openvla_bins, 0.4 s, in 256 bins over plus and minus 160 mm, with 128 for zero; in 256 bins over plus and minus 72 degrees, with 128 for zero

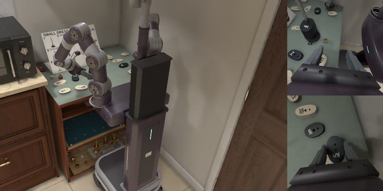R -52 -253 2132, -27 52 81, 88 -20 42, 55. L -370 -144 1770, 56 30 77, 59 51 -63, 74. Base. Camera 1884, 7 -81 -58

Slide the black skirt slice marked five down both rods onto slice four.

109 141 108 124 151 144 123 128 128 128 128 128 128 200 128 128 128
